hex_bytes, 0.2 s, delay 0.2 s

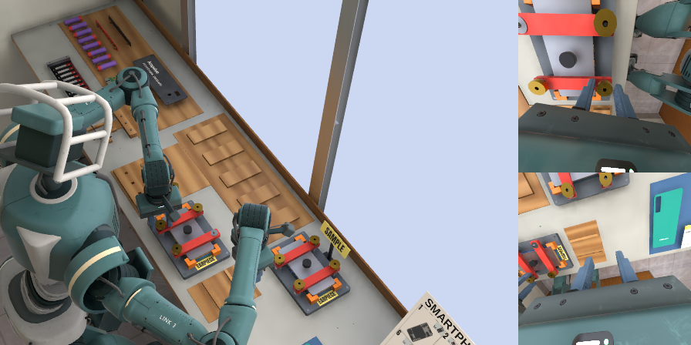R 53 1372 847, 1 100 0, 54 -1 -84, 40. L -185 1494 1061, -1 100 0, -94 0 -35, 34. Base. Camera 1545, 4 77 64, 100 -5 0

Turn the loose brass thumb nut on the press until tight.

800800800800800800A217F37FA8027FB803254AFE800800800
